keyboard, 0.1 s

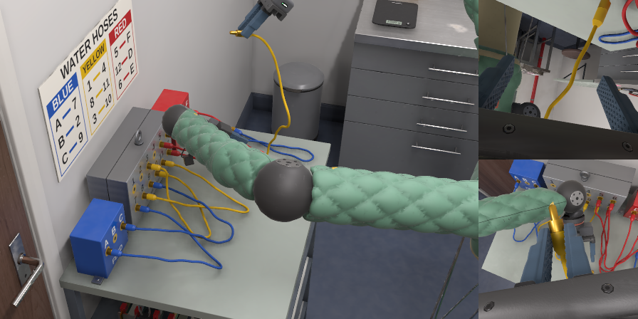R 20 726 1361, -64 75 -17, -26 0 96, 15. L 25 1094 1371, 81 57 13, -16 -1 99, 90. Base. Camera 1238, 0 63 78, 100 -1 0

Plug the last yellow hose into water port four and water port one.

R> x14
